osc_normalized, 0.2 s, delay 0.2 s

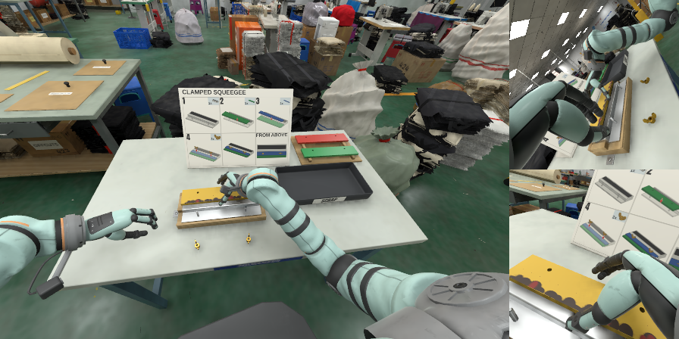R 506 -59 68, 10 55 -83, 98 -18 0, 71, tips 13 -3 104, 18 81 106, 3 81 106. L 400 132 137, 12 -39 -91, -29 86 -41, 14, tips 13 -26 104, 18 -53 105, 4 -53 105. Base. Camera 140 -27 565, 63 -25 -73, -32 -95 4

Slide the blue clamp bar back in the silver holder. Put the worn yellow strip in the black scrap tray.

[0.000, 0.000, -0.003, 0.000, 0.000, 0.000, -0.50, 0.000, 0.009, 0.000, 0.000, -0.007, 0.000, 0.000, -0.006, 0.000, 0.000, 0.000, 0.000, 0.000, 0.000, 0.000, 0.65, 0.000, 0.000, 0.000, 0.000, 0.000, 0.000, 0.000, 0.000, 0.000, 0.000, 0.000, 0.000]
